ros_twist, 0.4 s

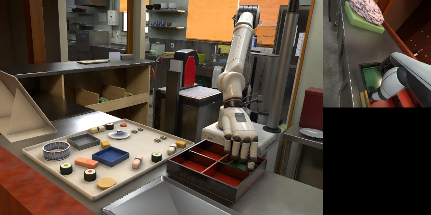R 443 211 965, -1 0 -100, 70 71 -1, 40, tips 25 32 173, 22 124 178, 9 62 106, -14 57 94, -30 55 85. Base. Camera 1295 524 1407, -75 -60 -28, -64 77 5

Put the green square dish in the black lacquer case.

twist: {linear: {x: 0.006, y: 0.008, z: -0.001}, angular: {x: 0.01, y: 0.00, z: 0.02}}
gripper: {position: 0.052}
thumb: {thumb_x: -0.006, thumb_y: 0.049, thumb_z: 0.005}
index: {index_x: 0.001, index_y: -0.090, index_z: 0.016}
middle: {middle_x: 0.000, middle_y: 0.000, middle_z: 0.000}
ring: {ring_x: 0.000, ring_y: 0.000, ring_z: 0.000}
little: {little_x: 0.000, little_y: 0.000, little_z: 0.000}
cmd_vel: {linear: {x: 0.000, y: 0.000}, angular: {z: 0.000}}
